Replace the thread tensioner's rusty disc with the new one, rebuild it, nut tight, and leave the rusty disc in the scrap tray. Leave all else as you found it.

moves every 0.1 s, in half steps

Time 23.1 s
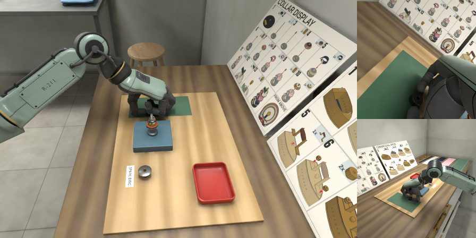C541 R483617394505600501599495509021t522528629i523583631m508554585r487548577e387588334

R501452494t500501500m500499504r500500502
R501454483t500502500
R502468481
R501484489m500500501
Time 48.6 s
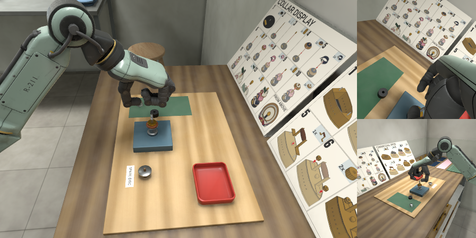C541 R483594373501600508598498520018t522530629i523583631m508552590r487549579e394589324

R514506456484526492500
R510504469487518494500
R504502486493508497500
hold
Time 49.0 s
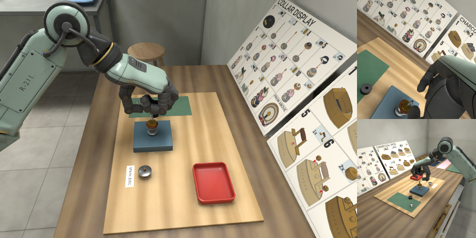C541 R485594367505600501599495509018t522530629i523583631m508552590r487549579e393590325

hold
hold
R503506503t500502500i500496500
R503512503t500504500i500495500
R501516503i500495500
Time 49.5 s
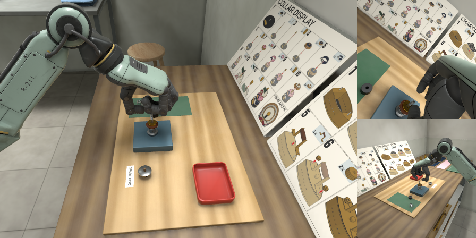C541 R485596368505600501599495509015t522532629i523579631m508552590r487549579e392590325

R501516503t500503500i500497500
R500518500t500502500
R500520500t500498500
R500522500t500500499i500497499m500500498r500500499
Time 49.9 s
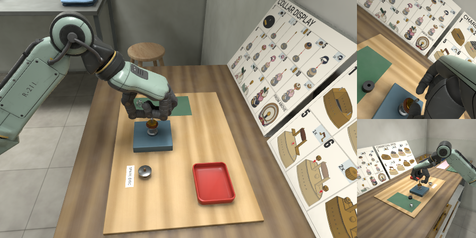C541 R485600368505600501599495509011t522535629i523577631m508552590r487549579e391591324

R500520500t500502500i500500499m499500500r500500501
R500516500t500502500i500499499m499500500r500499500
R500512500i500501500m500500501r500500501
R500510500
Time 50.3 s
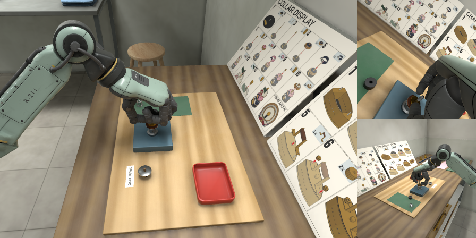C541 R485604368505600501599495509009t522536628i524576630m507552589r487548580e390593323

R500508500
R498506499
R498506499
R500504500
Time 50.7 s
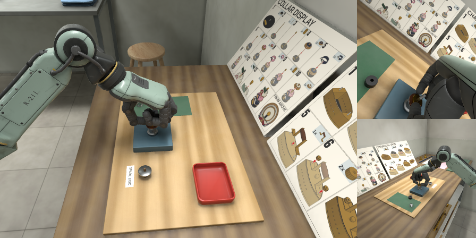C541 R485605368505600501599495509009t522536628i524576630m508552589r487549580e389593323

hold
hold
Rt500503501i500497501
Rt500504501i500496501
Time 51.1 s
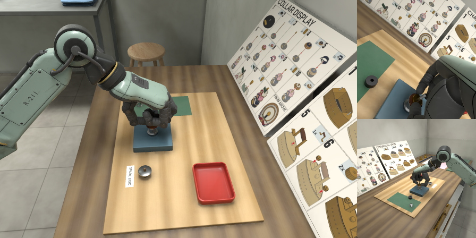C541 R485605368505600501599495509008t522537628i524576630m508552589r487549580e389593323

Ri500495500
Rt500498500i500497500
Rt501501498i501497498m500500499r500500499
Rt501502498i501497498m500500497r500500497
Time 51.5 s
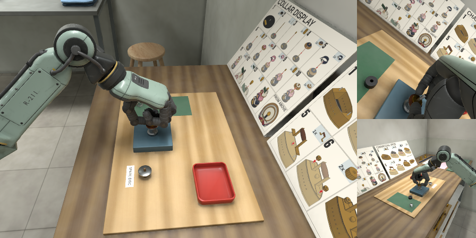C541 R485605368505600501599495509007t522537629i524573631m508552589r487549580e389593323

R500500500t501504498i501497498m500500496r500500496
R500490500t500504499m500500496r500500496
R500476500m500500497r500500497
R500464500i500496499m500500497r500501497
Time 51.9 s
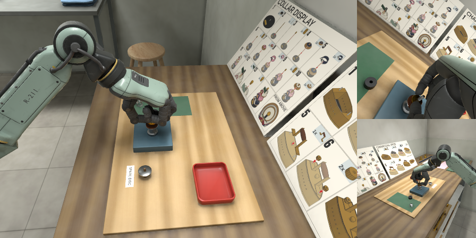C541 R485603368505600501599495509006t522538628i524573630m508552584r487549575e390592323

R500458500
R500456500t501506498i501494498m500500497r500501497
R500468500
R500486500t501507497i501493497m500500497r500501497
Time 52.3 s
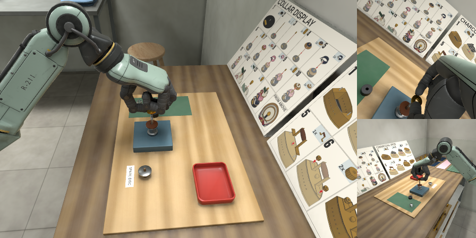C541 R485594368505600501599495509006t522538629i524573631m508552581r487550572e393589325

R500496500
Rt501508497i501492497m500501497r500501497
hold
R503500512
